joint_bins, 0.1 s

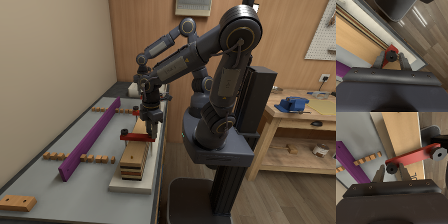R joints -30 26 -32 103 -9 55 110, 445 -220 187, 0 -1 -100, -96 26 0, 41. L joints 20 7 27 125 -28 56 -119, 331 221 188, 0 1 -100, -59 81 1, 41. Torso joints 586. Base. Camera 255 778 590, 2 -88 -47, -100 -4 4

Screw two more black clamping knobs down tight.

136 126 138 128 123 129 86 94 125 128 124 128 129 128 173 95 128 128 128 128
